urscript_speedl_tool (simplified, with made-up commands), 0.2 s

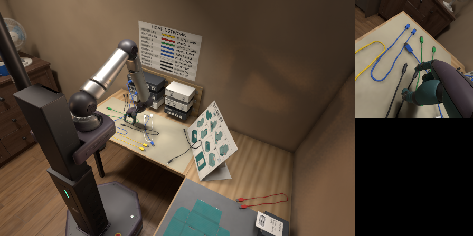R -232 949 1056, 0 100 0, -89 0 45, 24, tips 27 35 124, 20 108 123, 6 41 69, -10 38 61, -22 38 56. Base. Camera 997, 6 64 76, 100 -9 0

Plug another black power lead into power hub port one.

speedl(in_tool([0.000, 0.000, 0.000, 0.00, 0.00, 0.00]), a=5)
rq_move(70)
set_thumb([-0.030, -0.078, -0.014])
set_index([-0.008, -0.002, 0.001])
set_middle([0.000, 0.004, 0.009])
set_ring([0.000, 0.006, 0.016])
set_little([0.000, 0.000, 0.000])
set_base([0.000, 0.000, 0.00])
